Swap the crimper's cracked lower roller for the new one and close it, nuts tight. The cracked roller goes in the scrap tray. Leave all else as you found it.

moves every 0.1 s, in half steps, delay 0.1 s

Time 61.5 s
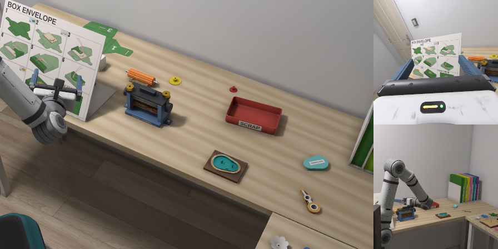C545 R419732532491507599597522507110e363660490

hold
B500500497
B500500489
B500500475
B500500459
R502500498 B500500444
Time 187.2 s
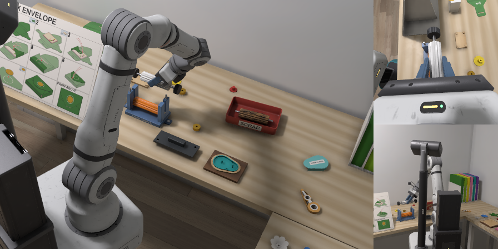C545 R486766567444577530547500588029e474665490

R487538494
R496524499
hold
hold
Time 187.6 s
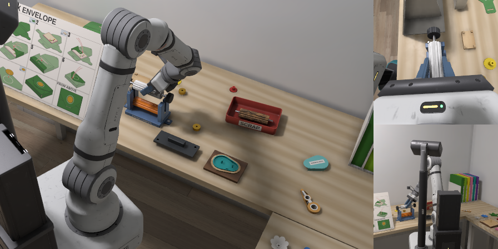C545 R481773565444577530547500588029e474666492

hold
R502502500
R500506500
R500508500
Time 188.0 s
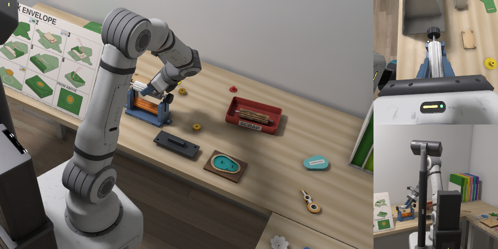C545 R481774565444577530547500588029e474666493

R500510498
R500510500
R500510500
R500510500
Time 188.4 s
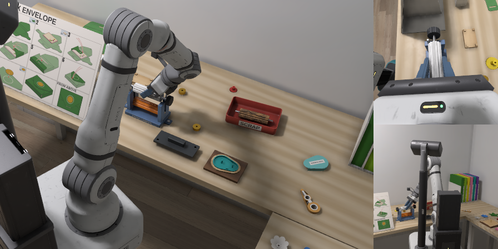C545 R481776565444577530547500588029e475667494

R500510500
R500510500
R500510500
R500510498
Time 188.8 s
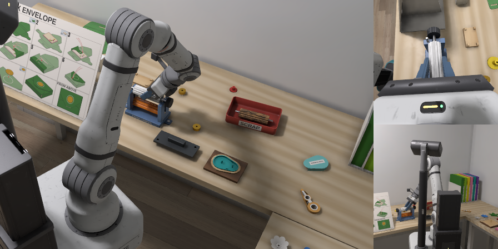C545 R481779566444577530547500588029e476667495

R500510500
R500510500
R500510500
R502510500
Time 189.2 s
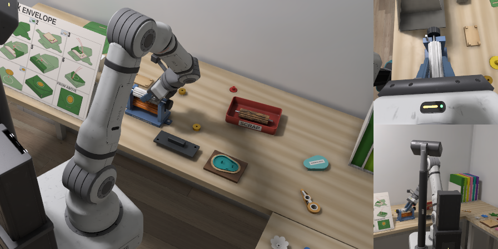C545 R481781566444577530547500588029e477668496

R500510500
R500510500
R500510500
R500508498
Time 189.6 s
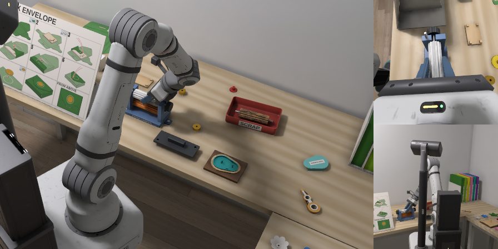C545 R481783566444577530547500588029e478669498

hold
hold
hold
R500500500500500500510
R500500500500500500505
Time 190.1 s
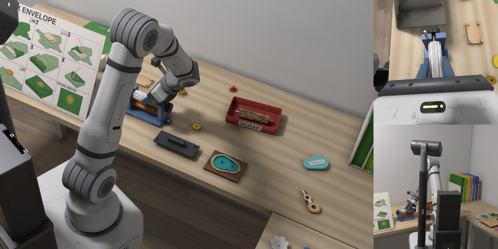C545 R481784565444577530547500588029e478669498

hold
hold
hold
hold
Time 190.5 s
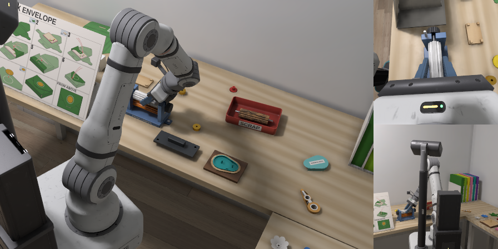C545 R481784565444577530547500588034e478669498

R500498500
R500480500
R500460500
R501450496
R506452489
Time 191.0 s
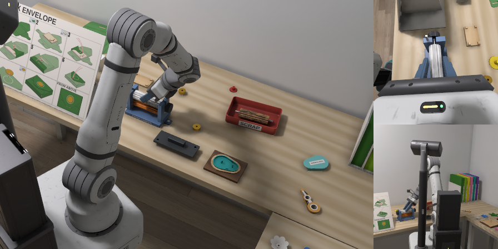C545 R481779565444577530547500588034e477668496

R521462468500500502500
R537472445503500504500
R551486424503500504500
R555496413503500506500
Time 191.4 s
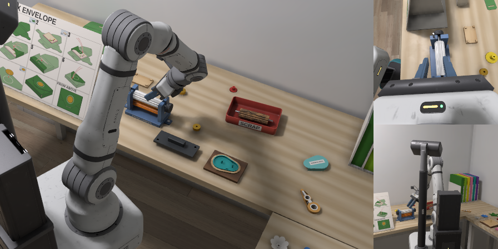C545 R487772557443576531547500588034e475665489

R557506408503498506500
R559512408503498508500
R559520410501500506500
R556528415501500504500
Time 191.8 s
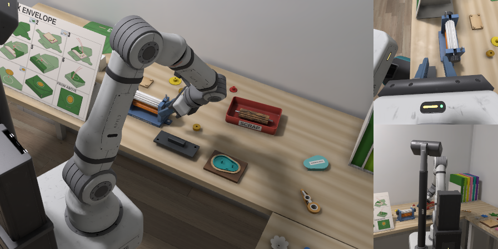C545 R499773539439572533547499588034e480664482

R541536436500500502500
R527538459500500502500
R513528481
hold
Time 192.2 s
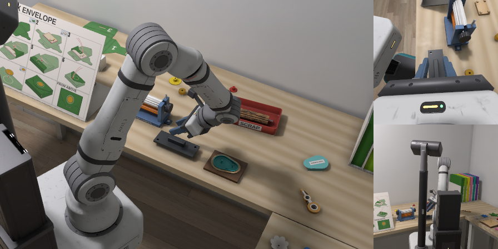C545 R506780527438570534548500588034e489667479

R500502498
hold
R500502500
R500512500
R500526500
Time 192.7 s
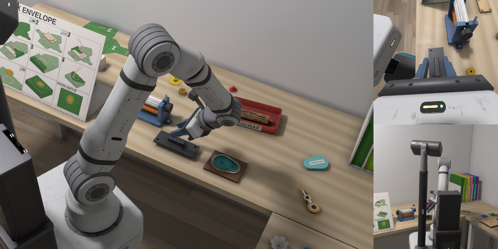C545 R507781526438571534547500588034e490668480

R502538500
R502544500
R500540500
R500530500
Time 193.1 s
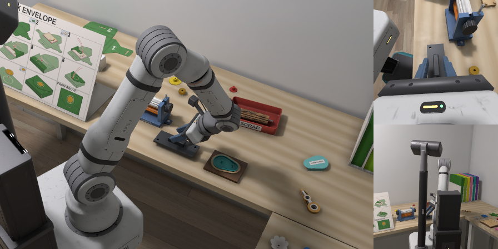C545 R507788526438571534547500588034e495671482

R500516500
hold
hold
hold
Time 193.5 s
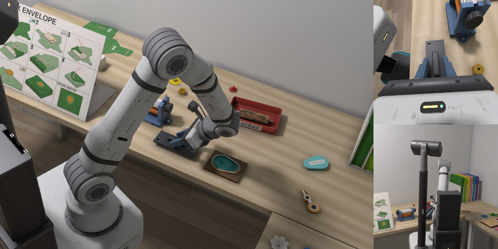C545 R507792526438571534547500588034e498673484

R500500500500500500466
hold
hold
hold
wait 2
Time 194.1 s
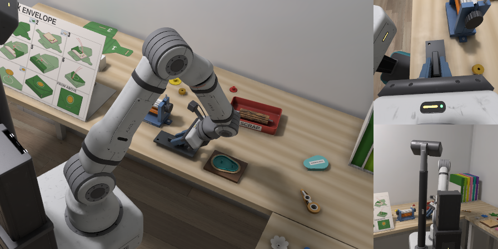C545 R507792527438571534547500588016e498673484

hold
hold
R500490500
R498470500
R495444505
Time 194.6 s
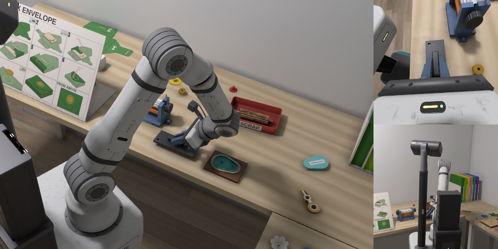C545 R507791527438571534547500588015e498673483

R487422517
R478412534
R465418555
R454430571
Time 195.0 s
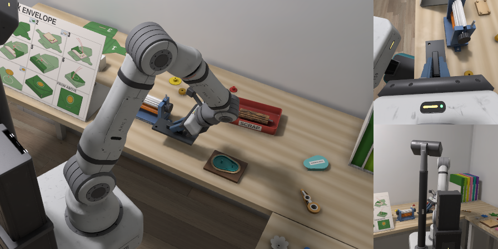C545 R504777530438571533547500588015e487666480

R448444583
R445458587
R443470592
R443482590
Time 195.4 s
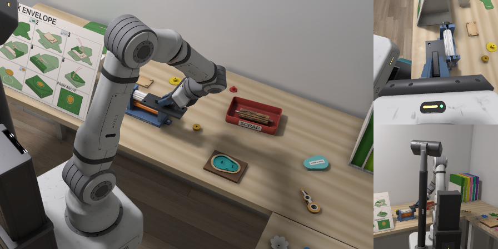C545 R494765546438571533547500588015e477663481

R446494583
R459508564
R477522539
R491524518
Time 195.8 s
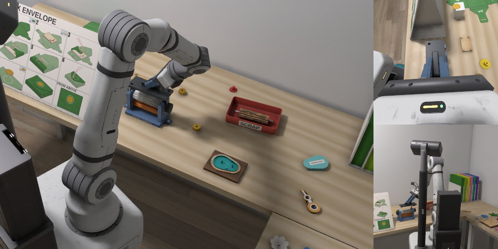C545 R483763562438571533547500588015e473664487

R497516507
hold
hold
hold
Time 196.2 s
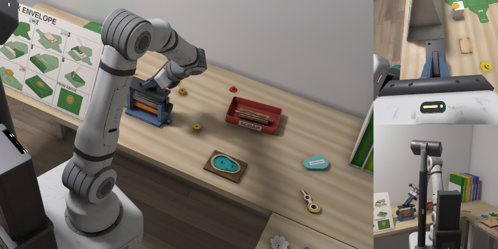C545 R482767565438571534548500588015e475665490

R500500498
R500504498
R500508500
R502510500
R500510500
R500510500
